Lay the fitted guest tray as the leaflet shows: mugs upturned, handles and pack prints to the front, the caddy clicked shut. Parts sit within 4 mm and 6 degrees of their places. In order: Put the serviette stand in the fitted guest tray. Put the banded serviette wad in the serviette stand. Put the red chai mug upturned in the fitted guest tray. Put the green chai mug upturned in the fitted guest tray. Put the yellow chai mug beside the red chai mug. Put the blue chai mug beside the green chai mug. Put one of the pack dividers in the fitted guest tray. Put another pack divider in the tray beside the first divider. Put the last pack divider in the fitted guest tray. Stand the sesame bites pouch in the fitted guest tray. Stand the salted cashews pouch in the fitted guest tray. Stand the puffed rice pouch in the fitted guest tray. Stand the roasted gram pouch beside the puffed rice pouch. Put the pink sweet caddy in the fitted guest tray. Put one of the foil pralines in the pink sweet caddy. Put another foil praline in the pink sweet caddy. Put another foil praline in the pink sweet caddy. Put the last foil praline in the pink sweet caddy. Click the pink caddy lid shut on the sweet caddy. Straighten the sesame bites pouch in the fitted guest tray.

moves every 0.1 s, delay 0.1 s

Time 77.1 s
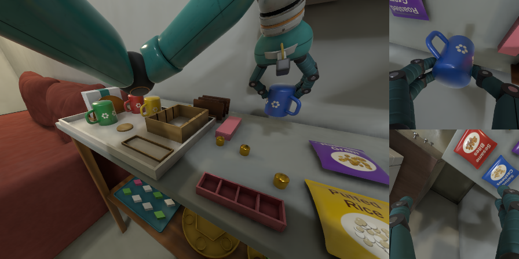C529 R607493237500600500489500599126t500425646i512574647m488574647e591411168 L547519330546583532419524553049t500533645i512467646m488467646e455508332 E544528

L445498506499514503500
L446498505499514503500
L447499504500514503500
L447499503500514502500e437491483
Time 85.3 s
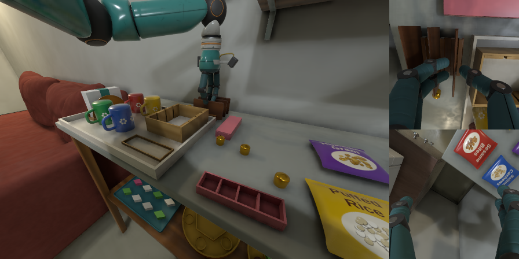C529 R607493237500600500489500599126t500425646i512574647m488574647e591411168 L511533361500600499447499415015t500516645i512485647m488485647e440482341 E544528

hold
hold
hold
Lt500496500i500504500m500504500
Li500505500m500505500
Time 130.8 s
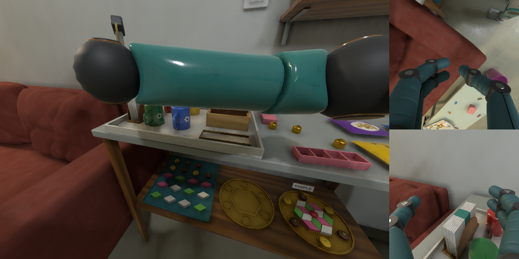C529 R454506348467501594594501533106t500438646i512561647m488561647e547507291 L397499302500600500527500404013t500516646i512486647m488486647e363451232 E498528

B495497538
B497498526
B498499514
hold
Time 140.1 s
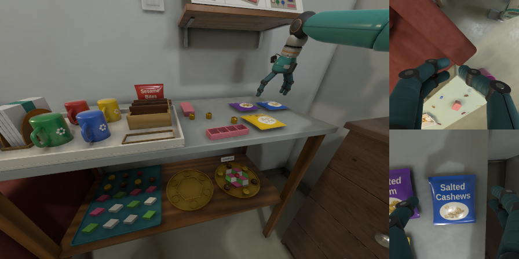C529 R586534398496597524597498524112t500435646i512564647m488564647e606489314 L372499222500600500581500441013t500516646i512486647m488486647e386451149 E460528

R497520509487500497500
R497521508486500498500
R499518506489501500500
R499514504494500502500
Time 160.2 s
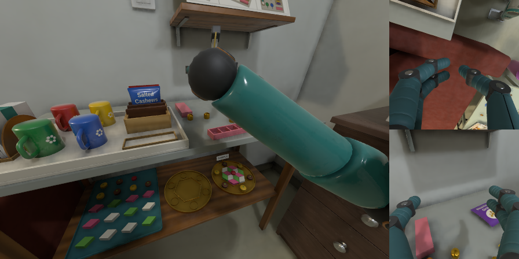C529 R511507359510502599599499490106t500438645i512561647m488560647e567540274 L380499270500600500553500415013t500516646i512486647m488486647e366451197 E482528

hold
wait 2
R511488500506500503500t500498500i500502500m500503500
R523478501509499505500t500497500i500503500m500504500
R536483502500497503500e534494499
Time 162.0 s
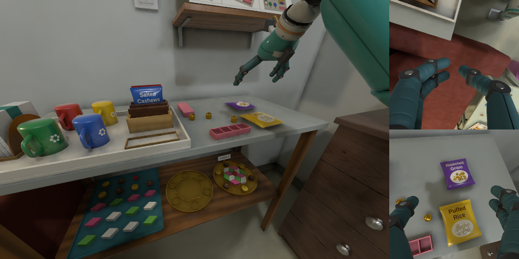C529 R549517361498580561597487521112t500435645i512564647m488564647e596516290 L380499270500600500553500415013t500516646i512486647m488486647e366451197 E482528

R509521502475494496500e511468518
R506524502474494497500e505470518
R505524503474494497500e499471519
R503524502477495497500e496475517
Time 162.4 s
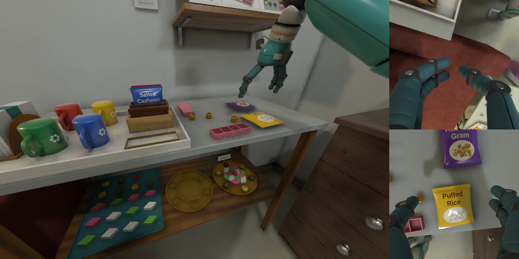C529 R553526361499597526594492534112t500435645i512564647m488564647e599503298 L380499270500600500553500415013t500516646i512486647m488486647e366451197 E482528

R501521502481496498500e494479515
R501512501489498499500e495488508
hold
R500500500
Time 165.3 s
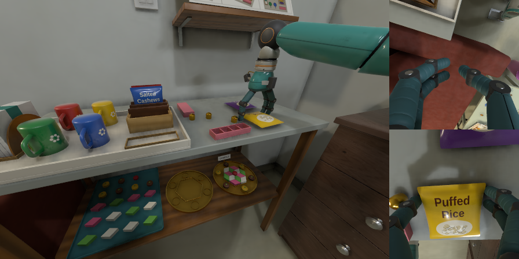C529 R554545361502600504592497539096t500441646i512554647m488554647e598499300 L380499270500600500553500415013t500516646i512486647m488486647e366451197 E482528

Rt500517500i500487500m500486500
Rt500516500m500486500
R500499500
R500492500m500486500
R499485500500500501500
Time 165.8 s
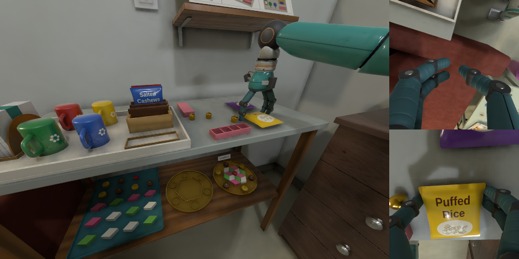C529 R554544361502600504592497539093t500443646i512553647m488553647e598499300 L380499270500600500553500415013t500516646i512486647m488486647e366451197 E482528

R499488500
R500495500
hold
R500500500
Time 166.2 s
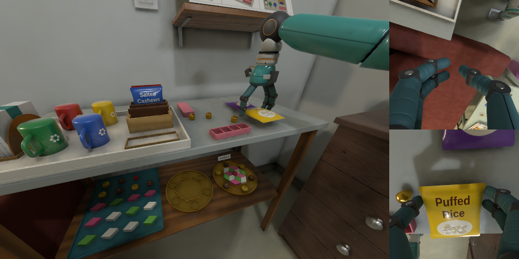C529 R554540361501600504592497539093t500443646i512553647m488553646e598498301 L380499270500600500553500415013t500516646i512486647m488486647e366451197 E482528

R499497500
R496482499504500502500e508489500
R491465498510500504500e516480498
R483458496514500505500e514483497
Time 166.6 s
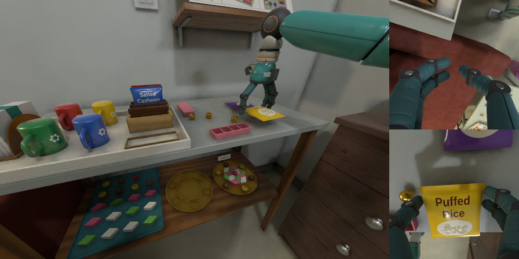C529 R552535361499600508592497539093t500443646i512553647m488553646e602493300 L380499270500600500553500415013t500516646i512486647m488486647e366451197 E482528

R473458494516500506500e507491498
R466463493518500507500e502497500
R461467493519500508500
R457472492521500509500
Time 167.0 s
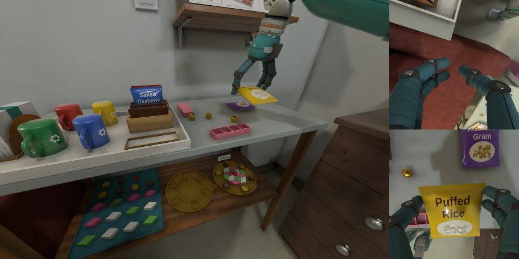C529 R540518359490594534592496538093t500443646i512553647m488553646e603491300 L380499270500600500553500415013t500516646i512486647m488486647e366451197 E482528

R455475491522500509500
R454481491522500509500
R451484491523500510500
R451486491523500510500e472525504
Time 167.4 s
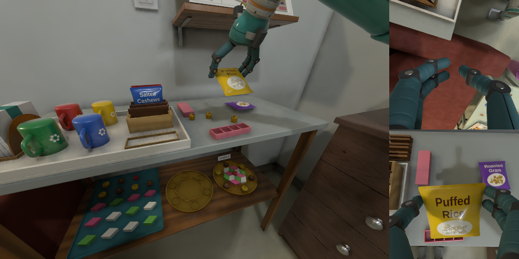C529 R519507356479575562593496537093t500443646i512553647m488553646e596497303 L380499270500600500553500415013t500516646i512486647m488486647e366451197 E482528

R451488491523500510500e469526503
R450491491522500510500e467525501
R449493491522500510500e465524500
R449495492522500509500e461528495
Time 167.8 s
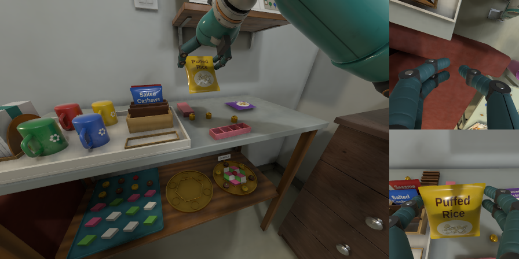C529 R497502352469547583593497536093t500443646i512553647m488553646e581508303 L380499270500600500553500415013t500516646i512486647m488486647e366451197 E482528

R450498493521500509500e457536487
R450501493519500508500e456538480
R451505492517500507500e457536475
R459511493514499506500e467529473
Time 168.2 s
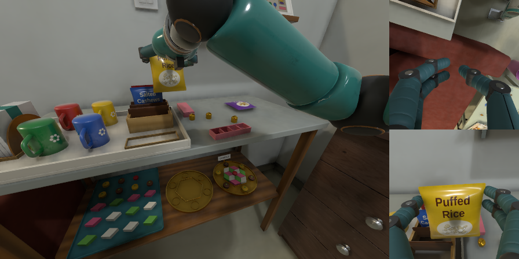C529 R474501349465516592593498536093t500443646i512553647m488553646e561523296 L380499270500600500553500415013t500516646i512486647m488486647e366451197 E482528

R470517495511499504500e477525473
R485512498506500502500e488516482
hold
R500499500
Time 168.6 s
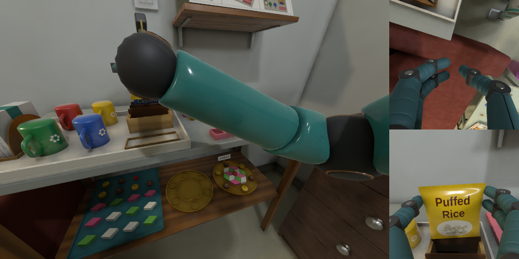C529 R463506347464503593593499536093t500443646i512553647m488553646e555530288 L380499270500600500553500415013t500516646i512486647m488486647e366451197 E482528

hold
R500501500
R500506500501500500500e500507491
R501512499502500500500e500513483
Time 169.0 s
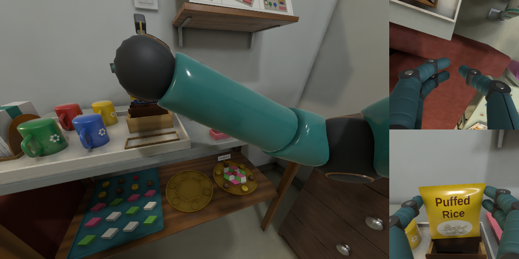C529 R463507347464502593593498536093t500443646i512553647m488553646e555532287 L380499270500600500553500415013t500516646i512486647m488486647e366451197 E482528

R501513499e501511486
R500511499
R500511500
R500515500e501508488
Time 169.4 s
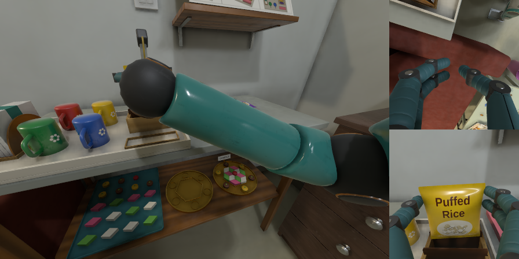C529 R463512347464501593593498536093t500443646i512553647m488553646e555535282 L380499270500600500553500415013t500516646i512486647m488486647e366451197 E482528

R500517500e499512481
R500519500e498513478
R501521500e498512478
R500520499e500509483
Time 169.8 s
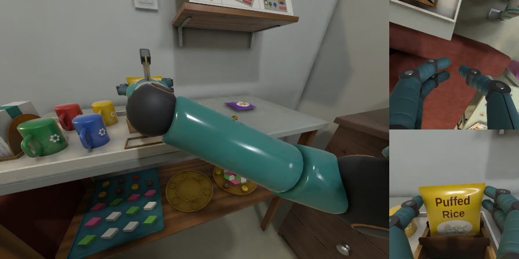C529 R463520346463501593593498537093t500443646i512553647m488553646e554540273 L380499270500600500553500415013t500516646i512486647m488486647e366451197 E482528

R500517500e500506488
R500515500e500505489
R501509500e500503493
hold
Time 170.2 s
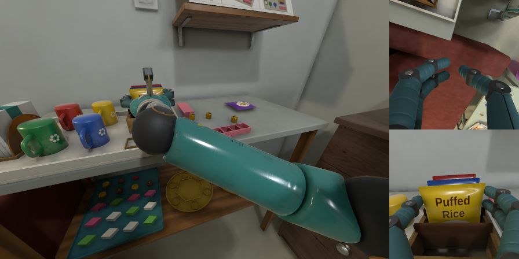C529 R463526346463501593593498537093t500443646i512553647m488553646e554542269 L380499270500600500553500415013t500516646i512486647m488486647e366451197 E482528

R500500500
hold
Rt500512501i500491501m500490501
Rt500504500i500497500m500497500
Rt500499500i500501500m500501500
Rt500498500i500502500m500502500
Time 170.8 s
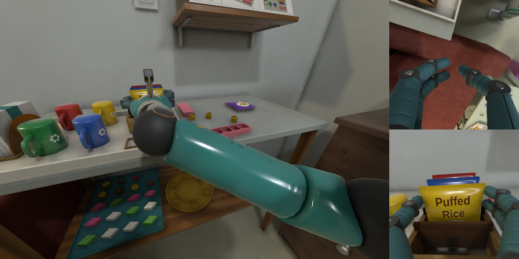C529 R463526346463501593593498537096t500441645i512554647m488554646e554542269 L380499270500600500553500415013t500516646i512486647m488486647e366451197 E482528

Rt500497500i500503500m500503500
Rt500497500i500504500m500504500
Rt500496500i500506500m500506500
Rt500498500
Ri500503500m500503500
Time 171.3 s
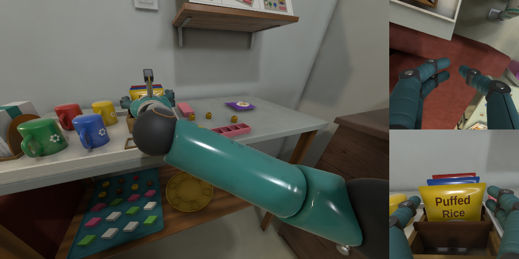C529 R463526346463501593593498537107t500437645i512561647m488561647e554542269 L380499270500600500553500415013t500516646i512486647m488486647e366451197 E482528

Rt500501500
R500498499
R502487494
R504475490
R504467489e499498504
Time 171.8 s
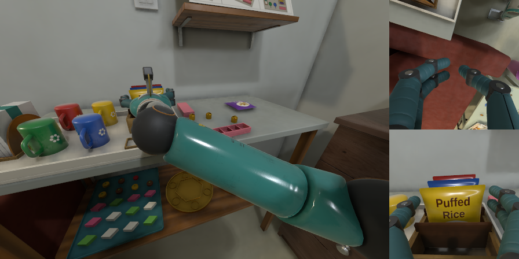C529 R463522345463501593593498537106t500438645i512561647m488561647e554542269 L380499270500600500553500415013t500516646i512486647m488486647e366451197 E482528

R504465490e496496507
R502470494e495496507
R500480499e494497506
R500490500e497498504
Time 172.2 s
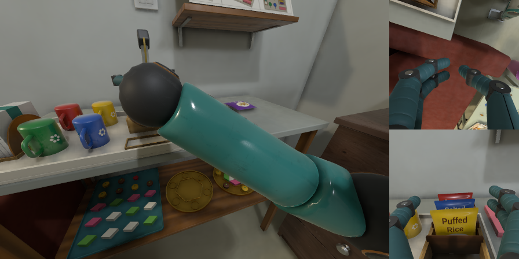C529 R465509341463501593593498537106t500438645i512561647m488561647e552541272 L380499270500600500553500415013t500516646i512486647m488486647e366451197 E482528

R500497500
hold
hold
B500500501
B500499508
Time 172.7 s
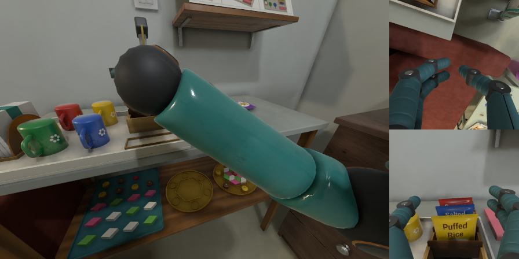C529 R464507341463501593593498537106t500438645i512561647m488561647e552541272 L380499270500600500553500415013t500516646i512486647m488486647e366451197 E482528

B499496522
B498494537
B497492551
B497490560
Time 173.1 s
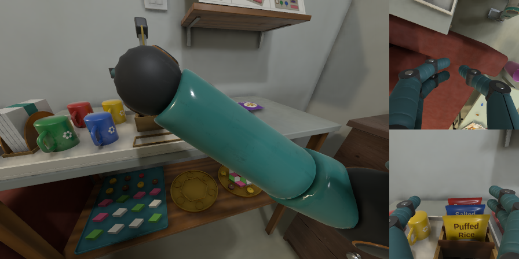C529 R464507341463501593593498537106t500438645i512561647m488561647e551541273 L380499270500600500553500415013t500516646i512486647m488486647e366451194 E482528

B497489567
B497489570
B497489569
B497489564
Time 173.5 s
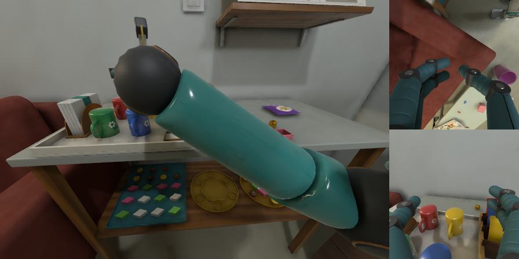C529 R464507341464501593593498536106t500438645i512561647m488561647e551541273 L380499270500600500553500415013t500516646i512486647m488486647e366451193 E482528

B497491556
B498493545
B499495531
B500497516
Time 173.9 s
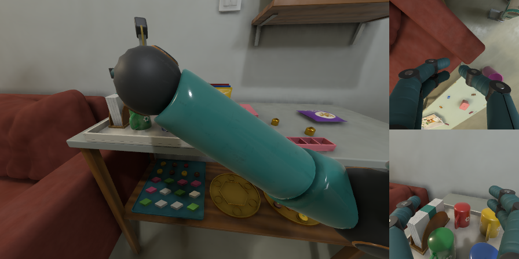C529 R464507341464501593593498536106t500438645i512561647m488561647e551541272 L380499270500600501553500415013t500516646i512486647m488486647e366451196 E482528

hold
hold
hold
hold
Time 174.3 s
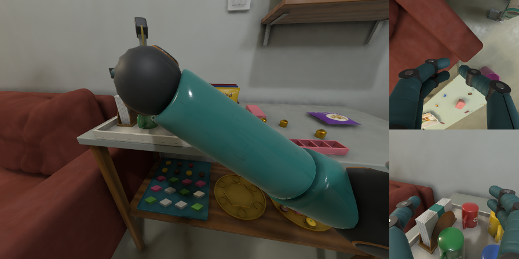C529 R464507341463501593593498537106t500438645i512561647m488561647e552541272 L380499270500600500553500415013t500516646i512486647m488486647e366451197 E482528

R503499500i500501500m500501500
R516493502498501500500t500497500i500503500m500503500
R531487504495501499500e517498505
R543487505493501499500e527497507
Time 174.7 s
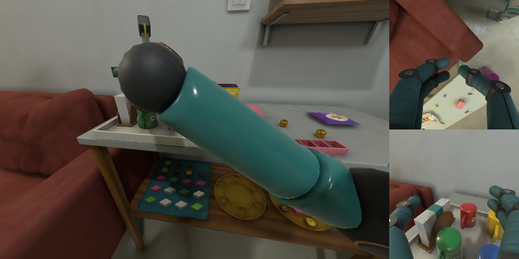C529 R469505342464503593593499536110t500436645i512563647m488563647e556540273 L380499270500600500553500415013t500516646i512486647m488486647e366451197 E482528

R550492506492502499500e532497505
R552496507491502499500e533497503
R551497507491503499500e533495502
R551498507491503499500e532494502
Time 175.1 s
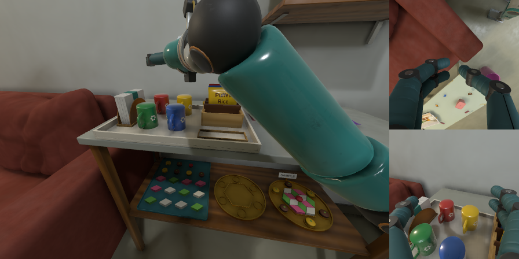C529 R491503345466516593594502534112t500435645i512564647m488564647e571539274 L380499270500600500553500415013t500516646i512486647m488486647e366451197 E482528

R551500507490503498500e532492502
R551501507489503498500e532491502
R551500507489504498500e532488501
R550503507489504498500e531488499
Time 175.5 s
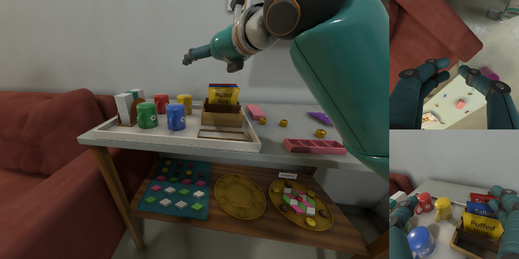C529 R514503348471531591596505529112t500435645i512564647m488564647e585535275 L380499270500600500553500415013t500516646i512486647m488486647e366451197 E482528

R550503508489504498500e530487498
R551504507488504498500e529487498
R551503507488504498500e527486497
R550505508488504498500e525487496
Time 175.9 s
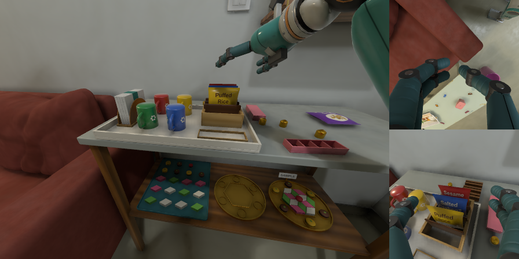C529 R537505351477547585597506522112t500435645i512564647m488564647e598529273 L380499270500600500553500415013t500516646i512486647m488486647e366451197 E482528

R550505508489505497500e523486496
R550506508489505497500e522486496
R550507508488505498500
R550508508488505498500
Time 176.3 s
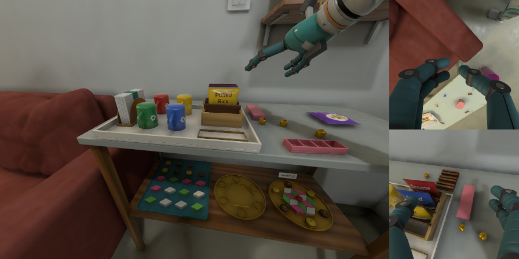C529 R559507355485562577599506515112t500435645i512564647m488564647e608523271 L380499270500600500553500415013t500516646i512486647m488486647e366451197 E482528

R550509508489505497500
R550510508489505497500
R550511508489505497500
R549512508490504497500
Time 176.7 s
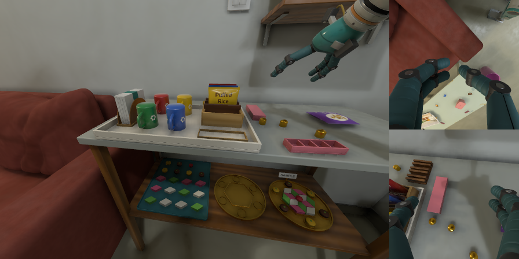C529 R581512358492575566600505507112t500435645i512564647m488564647e614518270 L380499270500600500553500415013t500516646i512486647m488486647e366451197 E482528

R549513508491504498500
R549516508491505498500e512486497
R548518508491505497500
R545522508492504497500
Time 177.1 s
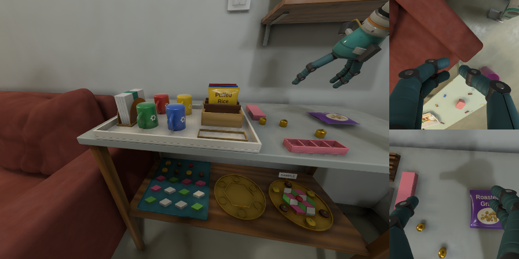C529 R603519361498584555600502500112t500435645i512564647m488564647e619512269 L380499270500600500553500415013t500516646i512486647m488486647e366451197 E482528

R541527507493503498500
R531530505494503498500
R520530503495503498500
R509520502
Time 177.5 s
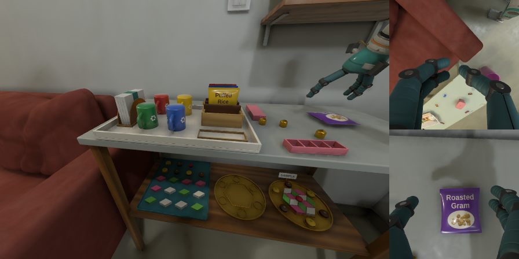C529 R619531364503589546600499495112t500435645i512564647m488564647e620511269 L380499270500600500553500415013t500516646i512486647m488486647e366451197 E482528

R503507501
hold
hold
R499504501493500500500
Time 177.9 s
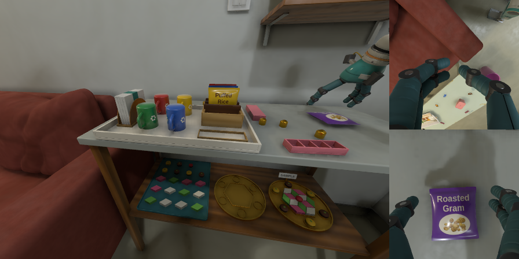C529 R621535364504589545600498494112t500435645i512564647m488564647e620512269 L380499270500600500553500415013t500516646i512486647m488486647e366451197 E482528

R499509502486500501500
R499510503483500501500
R500511503482500501500
R500512503482501501500
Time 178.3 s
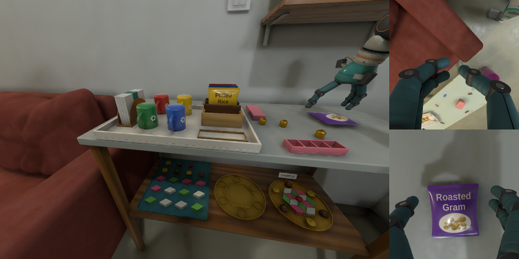C529 R621539364503597526600498495112t500435645i512564647m488564647e617505280 L380499270500600500553500415013t500516646i512486647m488486647e366451197 E482528

R499512502483501502500
R500512501486500503500
R500512501489500504500
R500512501494500503500
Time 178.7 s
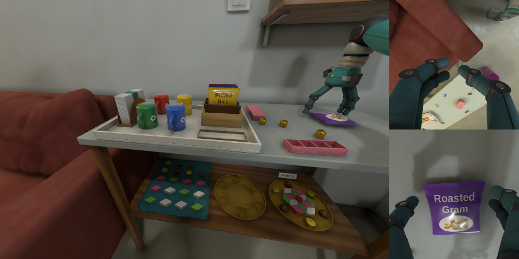C529 R621544365500600502600500495112t500435645i512564647m488564647e610499291 L380499270500600500553500415013t500516646i512486647m488486647e366451197 E482528

R500510500
R500506500
hold
hold
